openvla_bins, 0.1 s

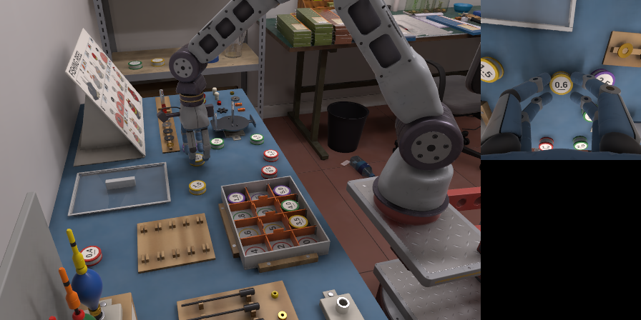R -119 -19 1049, 1 84 54, -33 -51 80, 30, tips 18 -23 147, 18 23 147, -18 23 147, -18 -23 147. Camera 583, 0 -84 -54

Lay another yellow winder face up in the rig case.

128 129 128 128 128 128 61 128 128 128 128 128 128 128 128 128 128 128 128
